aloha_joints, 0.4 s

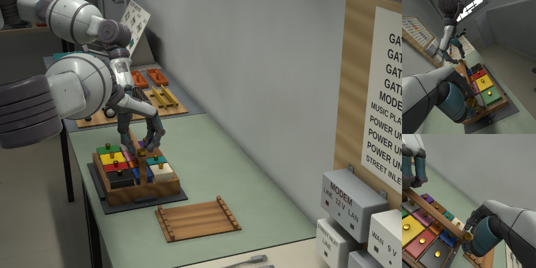R joints 151 51 -115 125 68 -65 73, 673 -133 1026, 0 -2 -100, 99 14 0, 28, tips 21 34 154, 34 82 155, 9 82 155. L joints 149 49 -118 105 133 -53 -48, 677 130 1026, -1 1 -100, -5 100 1, 28, tips 21 -33 154, 34 -82 155, 9 -82 154. Torso joints 376. Base. Camera 363 -1605 1708, 29 87 -40, 95 -32 -2
[2.598, 0.863, -2.055, 1.833, 2.317, -0.928, -0.846, 0.24, 0.021, -0.033, 0.154, 0.034, -0.082, 0.155, 0.009, -0.082, 0.154, 2.634, 0.883, -2.002, 2.188, 1.194, -1.131, 1.268, 0.23, 0.021, 0.034, 0.154, 0.034, 0.082, 0.155, 0.009, 0.082, 0.155, 0.376, 0.000, 0.000, 0.000]

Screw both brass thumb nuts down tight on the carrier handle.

[2.837, 0.856, -2.320, 2.026, 1.945, -0.595, -0.038, 0.24, 0.021, -0.033, 0.154, 0.034, -0.082, 0.155, 0.009, -0.083, 0.154, 2.591, 0.977, -1.977, 2.096, 1.516, -0.840, 0.465, 0.23, 0.021, 0.034, 0.154, 0.034, 0.082, 0.155, 0.009, 0.082, 0.155, 0.376, 0.000, 0.000, 0.000]
